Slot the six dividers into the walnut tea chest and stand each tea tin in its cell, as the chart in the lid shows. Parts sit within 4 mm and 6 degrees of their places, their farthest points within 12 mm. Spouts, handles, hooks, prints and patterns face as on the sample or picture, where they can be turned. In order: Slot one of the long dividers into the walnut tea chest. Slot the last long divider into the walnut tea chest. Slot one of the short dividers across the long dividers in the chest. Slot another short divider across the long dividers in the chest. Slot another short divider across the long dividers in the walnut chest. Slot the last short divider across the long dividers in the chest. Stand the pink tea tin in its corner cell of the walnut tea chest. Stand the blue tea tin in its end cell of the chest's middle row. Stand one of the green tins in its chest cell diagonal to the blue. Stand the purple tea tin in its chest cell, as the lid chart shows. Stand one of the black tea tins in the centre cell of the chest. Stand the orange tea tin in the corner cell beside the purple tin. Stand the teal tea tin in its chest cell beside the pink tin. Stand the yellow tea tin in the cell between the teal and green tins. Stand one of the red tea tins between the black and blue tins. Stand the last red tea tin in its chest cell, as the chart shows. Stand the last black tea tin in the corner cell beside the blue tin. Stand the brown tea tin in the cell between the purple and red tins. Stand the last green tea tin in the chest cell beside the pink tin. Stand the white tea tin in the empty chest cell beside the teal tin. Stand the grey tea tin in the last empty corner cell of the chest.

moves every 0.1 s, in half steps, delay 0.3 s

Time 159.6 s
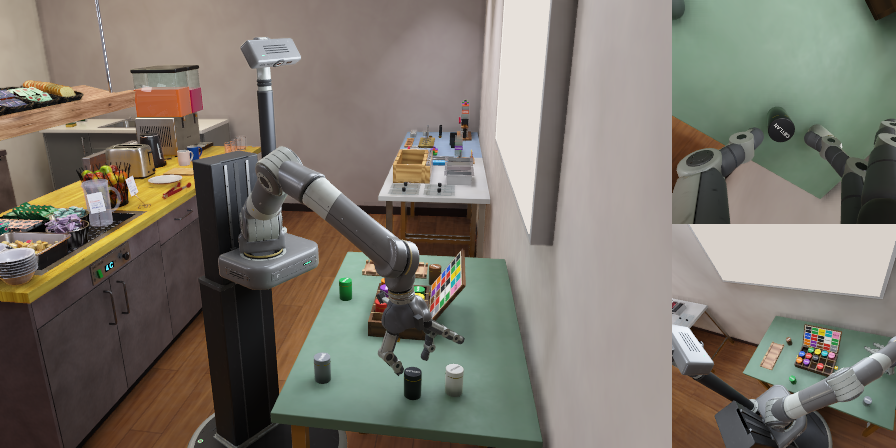C519 R542694543515598509587483547055t500460676i530622659m500538678r470625657e463589598

hold
R501518501t500505500i500502498m500495500
R503534503500498500500
R504536501
R501526499t500505500m500495500
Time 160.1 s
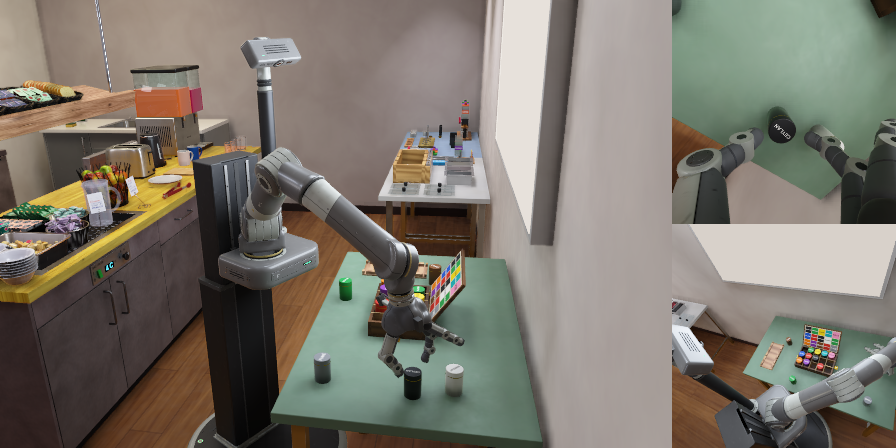C519 R542696543515598508587483547054t500461676i530622659m500538678r470625657e463589598

R500512500t500505500m500495500
R499502501
Rt500499500m500500501
R499492501t500503499m500495498r500499501
R502466507500498500500t500506498i500499501m500489497r500496504
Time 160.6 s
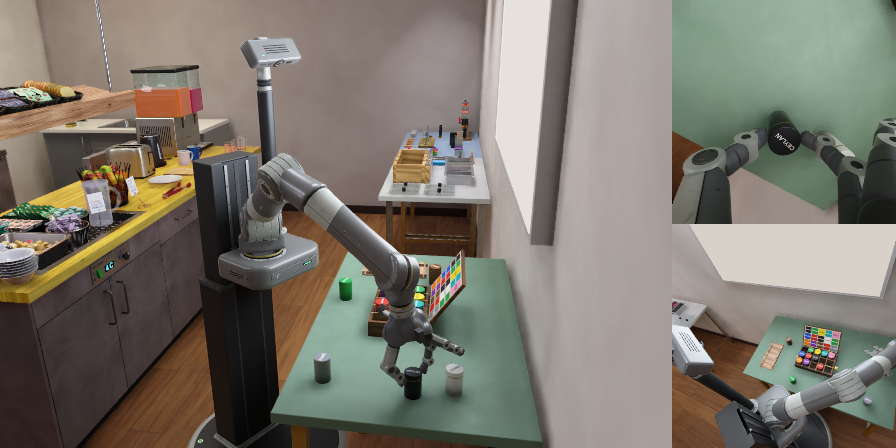C519 R542702543515598508586483548041t500467676i530621660m500531678r470625657e464592596

R505438521500492500500t500510497i500495504m500485495r500491507
R510414551500480500500i500492506r500491507
R514410579501470501500t500510498i500491507r500492506
R518432601500462503500i500492506m500487497r500492506
R521464615500456503500i500492505r500492505
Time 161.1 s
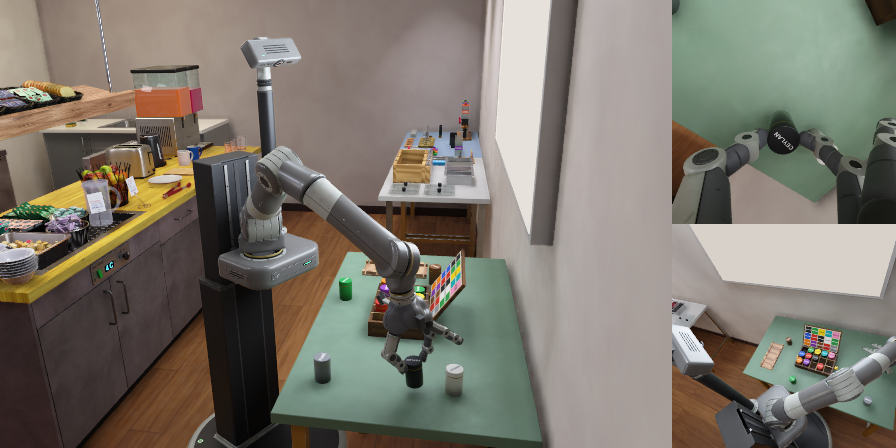C519 R543692547515598509584483551038t500468675i530618663m500529677r470619662e463588599

R522486620501454501500i500496503r500492505
R522496617500454500500i500498501r500492505
R521500618500454500500i500496502r500492505
R521500618501454501500i500499501r500492505
R522500617501454501500
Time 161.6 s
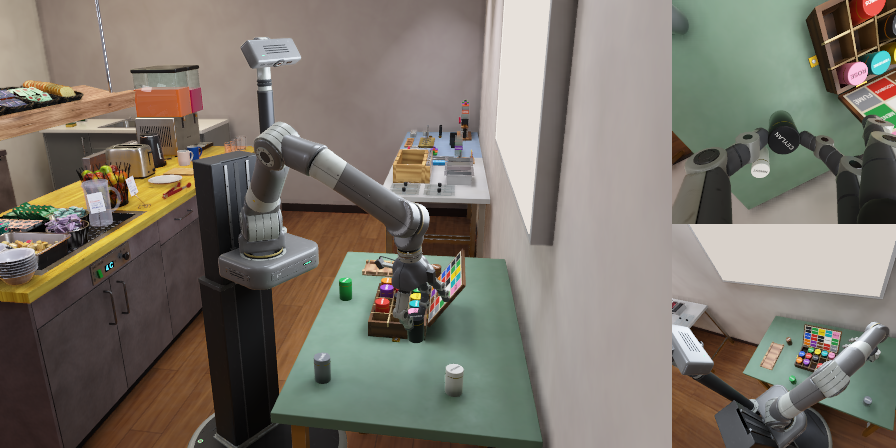C519 R549680579509599513554484582038t500468675i530609670m500529678r470606671e462573613

R522500617501454501500
R521498618500456500500
R521498618500456500500e519496518
R521500618501454501500
R521500615501454501500
